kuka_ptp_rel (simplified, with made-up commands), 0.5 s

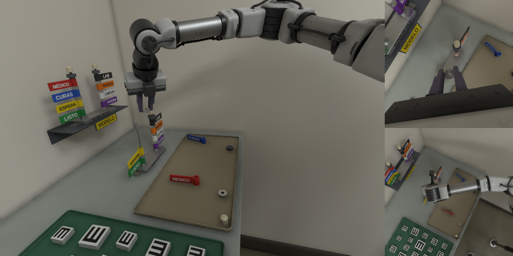R joints 22 108 -95 96 -100 81 87, 816 220 220, 46 -8 -88, -19 -98 -1, 22. Torso joints 657. Camera 256 467 381, 73 -57 -38, -63 -78 -5

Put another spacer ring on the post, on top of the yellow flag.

PTP_REL {A1 -6.46, A2 -1.90, A3 -2.42, A4 -5.48, A5 -1.07, A6 0.92, A7 3.20}
GRIP(0.0)
